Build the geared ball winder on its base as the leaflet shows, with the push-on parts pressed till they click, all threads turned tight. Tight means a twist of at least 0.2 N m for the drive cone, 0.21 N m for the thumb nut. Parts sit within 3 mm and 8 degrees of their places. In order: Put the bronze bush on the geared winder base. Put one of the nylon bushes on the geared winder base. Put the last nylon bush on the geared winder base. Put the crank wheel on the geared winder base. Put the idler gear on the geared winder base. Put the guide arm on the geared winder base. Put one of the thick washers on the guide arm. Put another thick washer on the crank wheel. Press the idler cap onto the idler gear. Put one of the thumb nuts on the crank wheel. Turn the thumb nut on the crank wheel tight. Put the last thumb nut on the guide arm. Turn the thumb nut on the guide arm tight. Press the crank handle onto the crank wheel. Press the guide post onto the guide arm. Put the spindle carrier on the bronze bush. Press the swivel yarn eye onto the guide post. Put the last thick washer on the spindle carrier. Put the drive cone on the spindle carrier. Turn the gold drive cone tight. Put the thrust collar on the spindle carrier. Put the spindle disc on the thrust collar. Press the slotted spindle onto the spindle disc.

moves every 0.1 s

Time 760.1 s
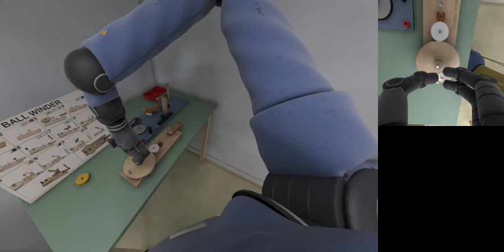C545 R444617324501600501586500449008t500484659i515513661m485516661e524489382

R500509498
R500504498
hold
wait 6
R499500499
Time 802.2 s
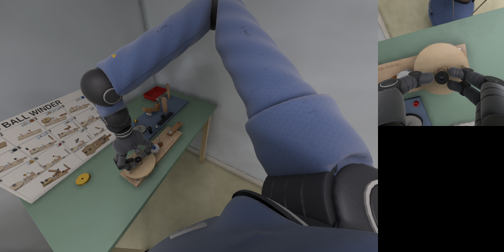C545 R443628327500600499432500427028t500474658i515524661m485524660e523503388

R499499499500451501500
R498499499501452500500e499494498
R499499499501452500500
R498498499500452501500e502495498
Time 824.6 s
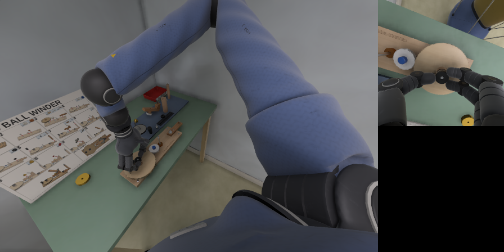C545 R443628327500600499474499403021t500477658i515520660m485521661e523501388

Rt500497500i500504500m500504500
hold
hold
Ri500501500
hold
Rt500499501
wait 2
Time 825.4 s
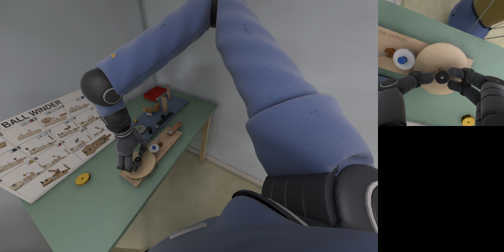C545 R443628327500600499474499403029t500474658i515524661m485525661e523501388

R500493499t500492500i500508499m500508499
R500486499t500488505i500517509m500516509
R500480503500501500500t500483515i500519517m500519517
R501478510500502500500t500484517
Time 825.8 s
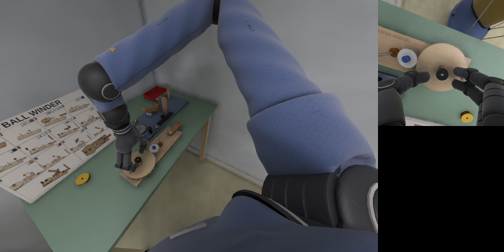C545 R443623328500600499474499404054t500462664i515539669m485539669e525498387

R501481523500506500500e526491501
R502486535499510500500i500502503m500502503e531497503
R502492545499511500500e535504507
R504497552499512500500e534508507
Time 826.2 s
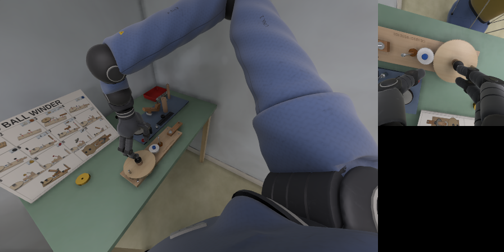C545 R444617339499600498464498407072t500452677i515546678m485546678e537496388

R504499557499512501500e533510506
R504499559499512501500
R504499559500511501500
R504499560500511501500e522508503
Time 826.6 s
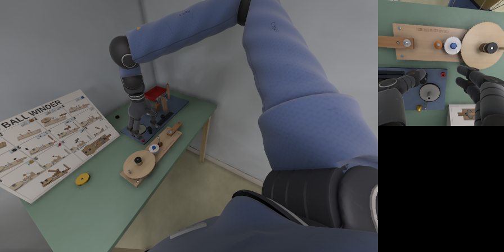C545 R446617367497600495447495415072t500452677i515546678m485547678e550501390

R504498560500512501500
R504498558500512501500
R504499555500512500500
R503499550501511501500
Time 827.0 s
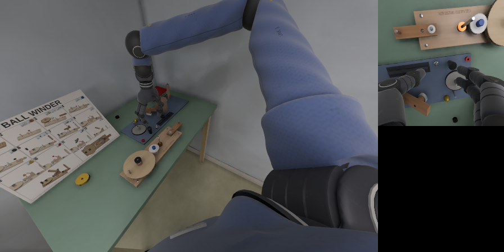C545 R448616392495600493433492426072t500452677i515546678m485547678e557504391

R502499543501512501500e506507502
R503500536500512501500e504506502
R502504527500510501500
R501509519501507501500
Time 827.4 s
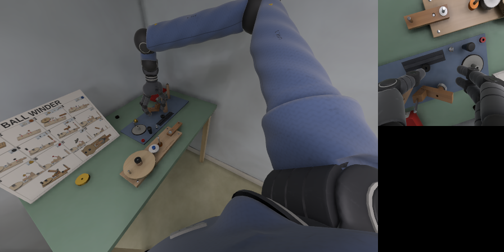C545 R449617407493600493423490437072t500452677i515546678m485547678e560507392

R500510509501504500500
R499508502
R499504499
hold
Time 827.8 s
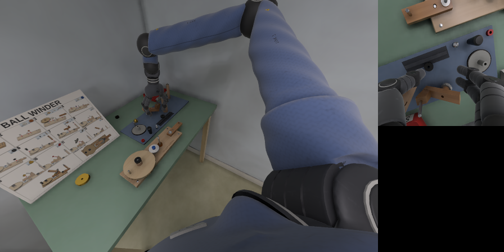C545 R449621411493600494420490441072t500452677i515546678m485547678e559510393

hold
hold
hold
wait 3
R499505498
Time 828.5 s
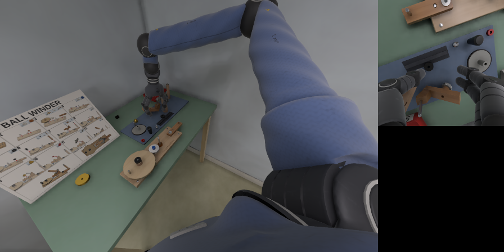C545 R449621411492600494420491441072t500452677i515546678m485547678e559510393

R499513498
R500518499
R500518499
R500515499
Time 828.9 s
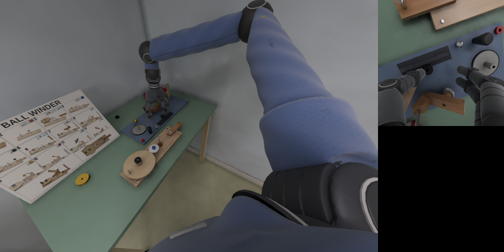C545 R449629411493600494420491441072t500452677i515546678m485547678e558514394

R499509498e499506502
R498504497e499503501
R497500496e498503501
R495499495e497503501
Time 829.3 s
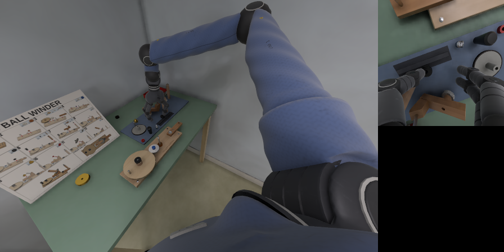C545 R448631410493600494420491441073t500451676i515546678m485547678e558515395

R493500494t500501500e496502501
R492500493e495502501
R492499493t500502500e495502501
R491499493500500501500
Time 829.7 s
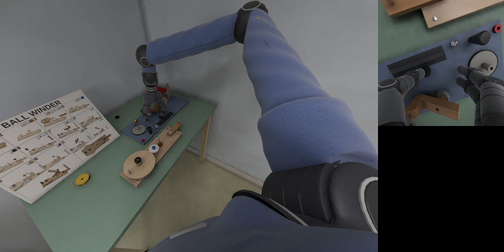C545 R446631408493600495420491441073t500451676i515546678m485547678e555515395

R491499492
R492499492
R492499493
R493499494
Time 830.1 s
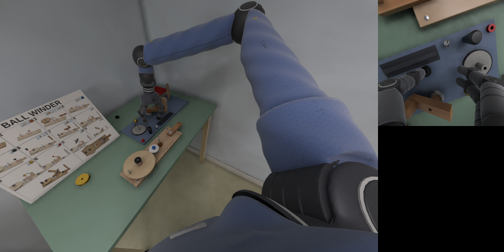C545 R442631405492600495420491441072t500452676i515546678m485547678e552515395

R495499495
hold
hold
hold
R502494501i500492487m500492487
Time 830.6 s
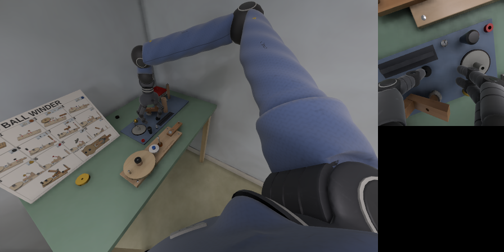C545 R441631405492600495420490441072t500452676i515546678m485547678e552515395

R505489503500499500500i500488482m500488482
R510485507502496497500t500499500i500489484m500489484
R515487510504492495500t500499500i500490492m500490492
R514498510505492495500t500500499i500500501m500500501e494491497
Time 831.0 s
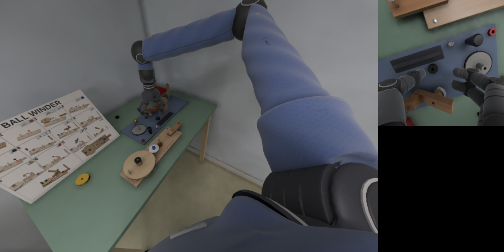C545 R445627408496600497424495436058t500452676i515533661m485533661e553511394

R512511508504493495500t500509496i500498499m500498499e493498499
R506515504t500502497i500496499m500496499e493504501
R502512501t500500497i500493498m500492498
R500506499t500497499m500494500
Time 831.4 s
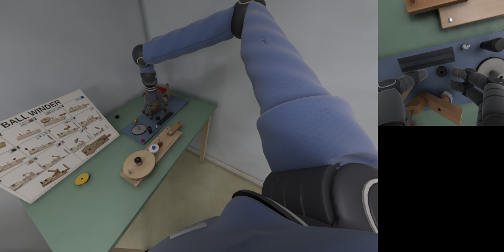C545 R449632411500600500428500431050t500456673i515528660m485529660e551511393

Rt500504493m500496500
Rt500516486
Rt500516487
Rt500511492
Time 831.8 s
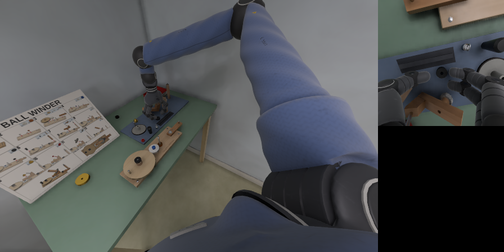C545 R449632411500600500427500431037t500465663i515525660m485525660e550511394

Rt500496500i500499500m500499499
Rt500503500m500500499
Rm500501500
Rm500501501
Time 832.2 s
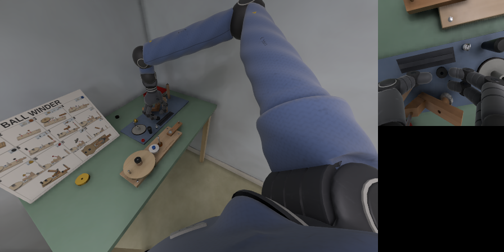C545 R449632411500600500427500431031t500472659i515525660m485525659e550511394

Rt500502499
hold
hold
R499503499
R499509499
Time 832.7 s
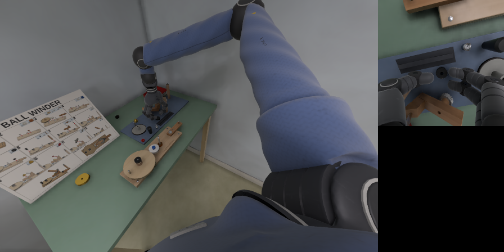C545 R449634411500600500427500431029t500474658i515524660m485525660e550512394

R500513499
R500513499
R500510499
R500508498
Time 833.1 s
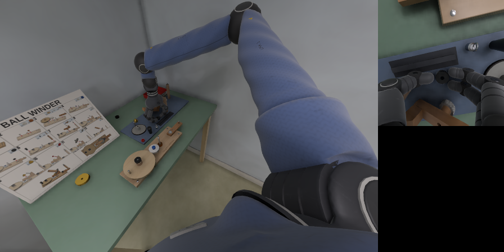C545 R449639411500600500427500431029t500474658i515524660m485525660e550515395

hold
hold
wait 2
R499499499t500504500i500496500m500495499
hold
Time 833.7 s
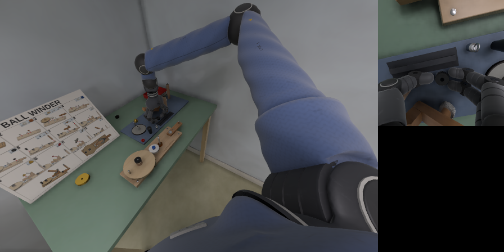C545 R449640411500600500427500431028t500474658i515524660m485525660e550516395

Rt500504500i500496500m500495499
Rt500503500i500496500m500495500
Rt500499500i500499500m500499500
Rt500502498i500498499m500498499
Rt500505497i500496498m500496498
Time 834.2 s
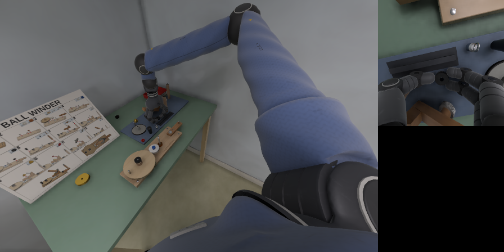C545 R449640411500600500427500431022t500476659i515520660m485521660e549516395

Rt500507497m500496498
Rt500507497i500494498m500494498
hold
Rt500506498
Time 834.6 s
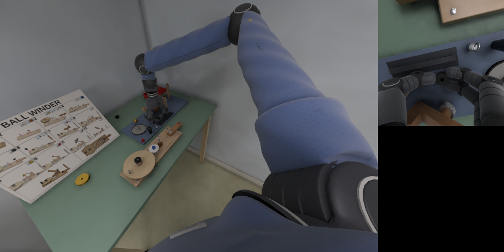C545 R449640411500600500427500431019t500478658i515520660m485520660e549516395

hold
hold
R500492499
R500485498
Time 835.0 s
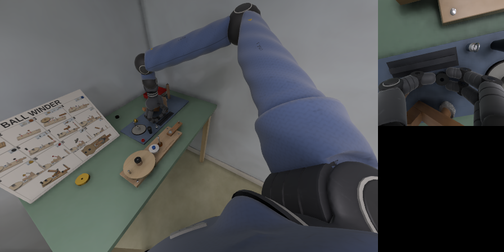C545 R449639411500600500427500431019t500478658i515519660m485520660e550516395

R501477496e503489497
R503474494500498500500e505484495
R505476492500487500500
R507482490500475500500
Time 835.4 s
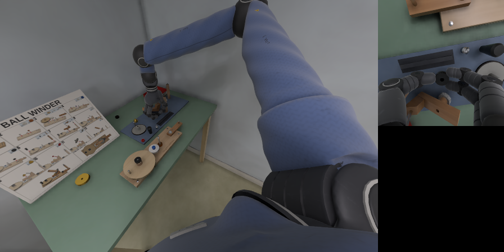C545 R450631409500600500430500429019t500478658i515519660m485520660e552509393

R508487488500469500500
R510491486500467500500
R511494485500465500500e509489496
R512496483500465500500e508488495
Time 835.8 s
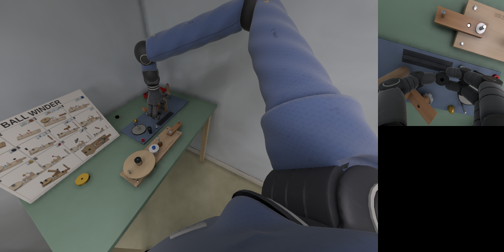C545 R454626404499600500476500403019t500478658i515519660m485520660e557504391

R512497482500465500500
R513498481500466500500
R513498481500466500500
R514498481500465500500e511492496
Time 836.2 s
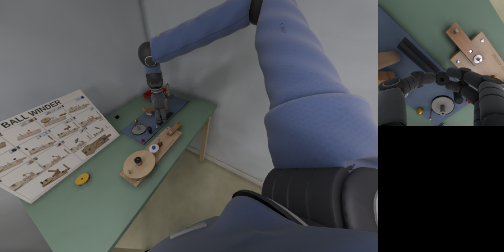C545 R460626396499600501526501404019t500478658i515519660m485520660e561500389

R513498482500465500500e510491495
R512498482500466500500e509493496
R511498484499466500500e508494496
R512499484499465500500
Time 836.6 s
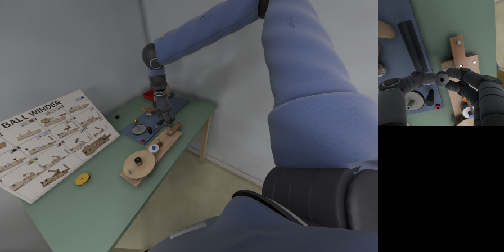C545 R465626389499600500570501429019t500478658i515519660m485520660e565495387

R511499485500465500500
R509498486500466500500
R508498487500466500500e509504501
R508499488500466500500e512512504
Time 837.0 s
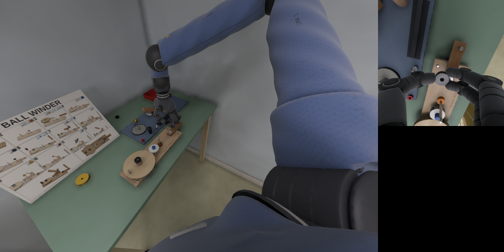C545 R469626384499600500594501467019t500478658i515519660m485520660e568494386

R508499489500466500500
R507499490500465500500
R506498490500465500500
R505498490500466500500e503495497
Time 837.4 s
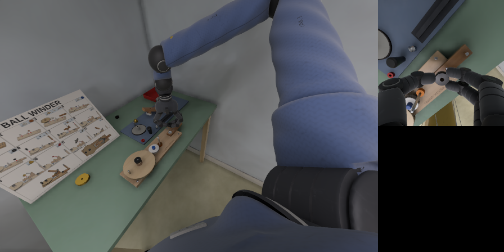C545 R473626380500600500597501524019t500478658i515519660m485520660e572495385

R504498492500466500500e502494497
R504498494500465500500e502496497
R504499494500465500500e506507502
R503499495500466500500e509515506
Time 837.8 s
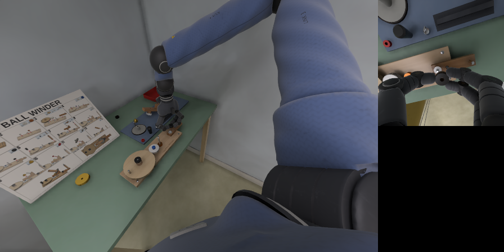C545 R475626377500600500573500569019t500478658i515519660m485520660e573493385

R502499496500466500500
R501499497500468500500
R500499497500479500500
Rm500494497
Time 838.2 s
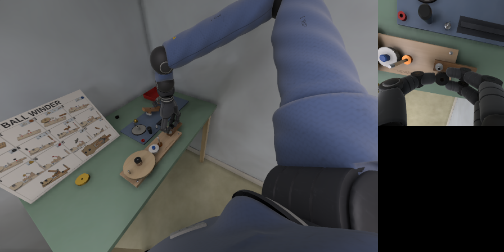C545 R475626376500600500539500592019t500478658i515519660m485520660e573495385

hold
hold
hold
hold
hold
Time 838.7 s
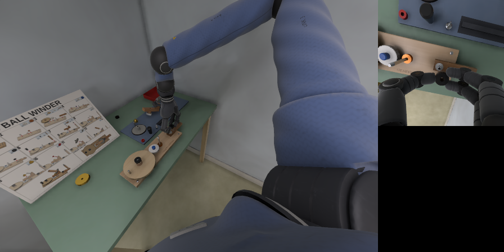C545 R476626376500600499537500593019t500478658i515519660m485520660e573495385

R494502498
R490506497
R491508497
R495508498
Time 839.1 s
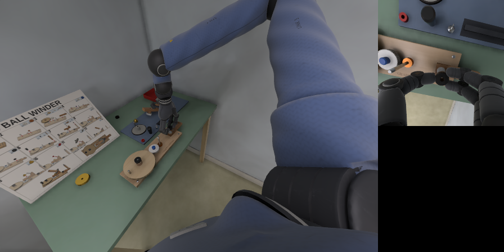C545 R473629376501600499537500593019t500478658i515519660m485520660e570497387

R499506499
R500504499
R500503498
R500503498
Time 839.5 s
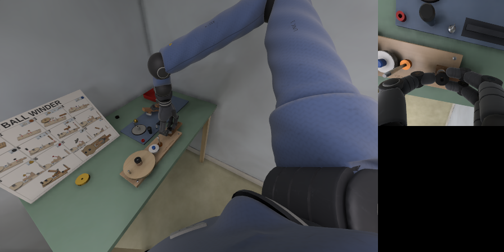C545 R472631376500600499537500593019t500478658i515519660m485520660e569499388

R500502499
hold
hold
hold
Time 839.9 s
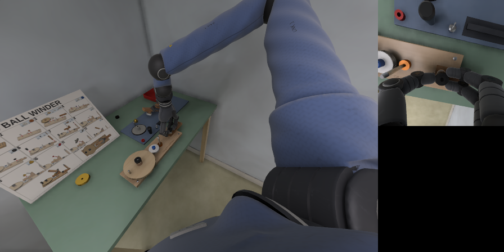C545 R473632376500600499537500593019t500478658i515519660m485520660e569499388

R499501499
R499504499
hold
R500500499
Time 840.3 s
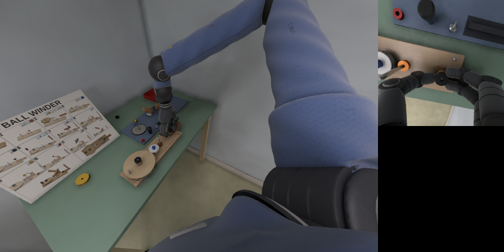C545 R473634376500600499537500593019t500478658i515518659m485519659e569500388

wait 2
R500499498
R501499498500502500500
R501499498500505500500e503501500
R501499498500510500500e503501500
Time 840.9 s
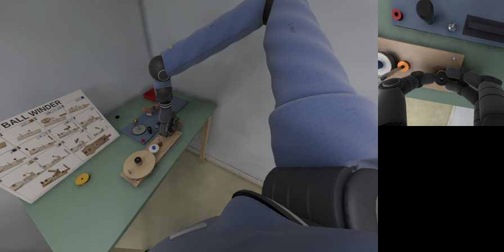C545 R473633376500600500540500592019t500478658i515518659m485519659e569500388

R500499498500525500500
R500499498500541500500
R500499498500549500500e503508502
R500499498500550499500
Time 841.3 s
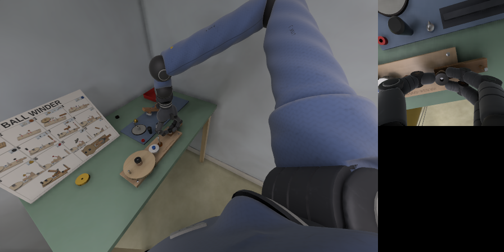C545 R473633376500600500574501567019t500478658i515519659m485519659e570502389

R499499498500550499500
R500499499500550500500e505510503
R500498499500550500500
R500499498500550499500
